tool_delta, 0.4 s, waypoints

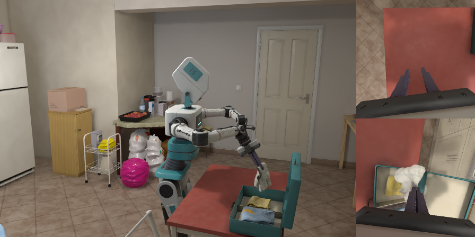R 493 671 1768, 52 83 -19, 78 -55 -29, 3. L 468 725 2184, 8 100 -2, -21 -1 -98, 40. Base. Camera 895, 0 21 98, 100 0 0

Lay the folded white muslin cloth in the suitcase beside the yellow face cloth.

R458516556463500501502 L500500500500500500500 B500500500
